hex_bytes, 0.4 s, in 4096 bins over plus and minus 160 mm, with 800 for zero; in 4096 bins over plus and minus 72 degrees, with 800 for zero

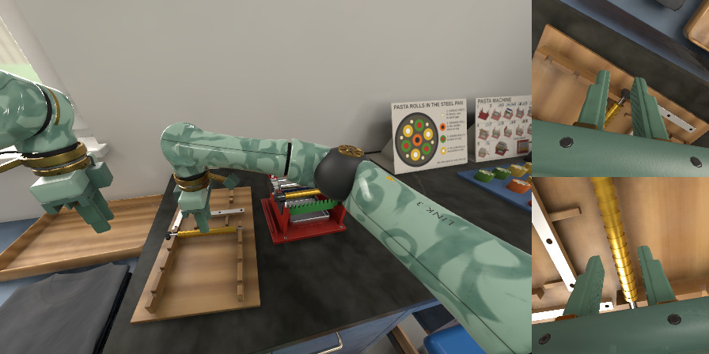R -155 351 311, 0 100 0, 13 0 -99, 34. L -318 267 238, 1 100 -3, -46 3 89, 22. Base. Head -12 34. Camera 1350, 0 57 82, 100 0 0

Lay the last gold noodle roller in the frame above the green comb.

7F67E397D8017F3800AFC800800800800800800CCB800800800800800
